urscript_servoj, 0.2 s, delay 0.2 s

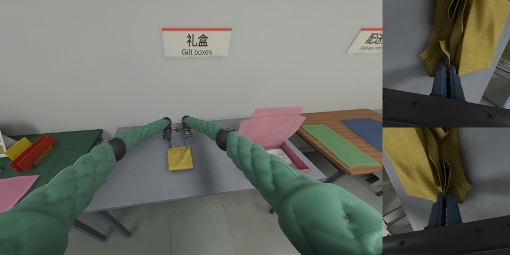R joints 68 1 -92 27 102 -103 -66, 881 -28 39, -64 4 -77, 77 5 -64, 4. L joints 66 12 -85 40 99 -102 -58, 872 105 38, -63 -12 -77, -77 -5 64, 4. Torso joints 848. Base. Camera 157 -5 818, 78 -6 -63, -8 -100 0
servoj([1.1878, 0.0246, -1.6121, 0.4686, 1.7793, -1.8051, -1.1488]) # right
rq_move(246) # right
servoj([1.1459, 0.2170, -1.4864, 0.6903, 1.7322, -1.7850, -1.0043]) # left
rq_move(247) # left
set_torso([0.848])
set_base([0.000, 0.000, 0.0000])

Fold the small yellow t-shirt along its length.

servoj([1.1850, 0.0093, -1.6113, 0.4363, 1.7798, -1.8142, -1.1641]) # right
rq_move(244) # right
servoj([1.1437, 0.2112, -1.4848, 0.6777, 1.7342, -1.7898, -1.0074]) # left
rq_move(245) # left
set_base([0.000, 0.000, 0.0005])
